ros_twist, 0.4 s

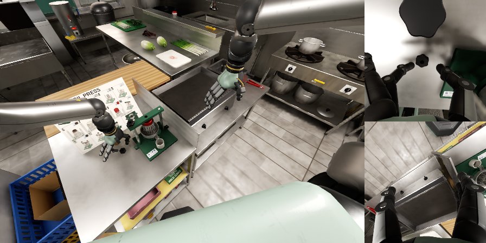R 514 -302 332, 0 0 -100, 0 100 0, 126, tips 0 -75 145, 23 74 147, 0 74 147, -23 74 147. L 564 231 54, -1 1 -100, 50 -87 -1, 46, tips 0 33 144, 23 -102 129, 0 -31 147, -23 -102 129. Base. Camera 130 -19 726, 61 -15 -78, -24 -97 0

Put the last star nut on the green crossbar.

right_twist: {linear: {x: 0.000, y: 0.000, z: 0.000}, angular: {x: 0.00, y: 0.00, z: 0.00}}
right_gripper: {position: 0.126}
right_thumb: {thumb_x: 0.000, thumb_y: 0.000, thumb_z: 0.000}
right_index: {index_x: 0.000, index_y: 0.000, index_z: 0.000}
right_middle: {middle_x: 0.000, middle_y: 0.000, middle_z: 0.000}
right_ring: {ring_x: 0.000, ring_y: 0.000, ring_z: 0.000}
left_twist: {linear: {x: -0.016, y: 0.011, z: -0.057}, angular: {x: 0.00, y: 0.00, z: -0.15}}
left_gripper: {position: 0.035}
left_thumb: {thumb_x: 0.000, thumb_y: -0.016, thumb_z: -0.003}
left_index: {index_x: 0.000, index_y: 0.004, index_z: 0.004}
left_middle: {middle_x: 0.000, middle_y: 0.023, middle_z: -0.005}
left_ring: {ring_x: 0.000, ring_y: 0.000, ring_z: 0.000}
cmd_vel: {linear: {x: 0.000, y: 0.000}, angular: {z: 0.000}}
